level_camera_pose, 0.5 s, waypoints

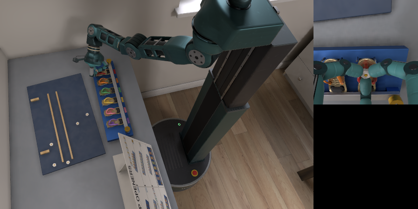R -238 1085 802, 0 100 -1, 24 1 97, 11, tips 0 -14 136, 12 7 135, -12 7 135. Base. Camera 1135, 7 87 49, 100 -9 0
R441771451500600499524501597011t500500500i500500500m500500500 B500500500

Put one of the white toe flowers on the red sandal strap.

R441773451500600499524501597016t500498500i502501501m498501500
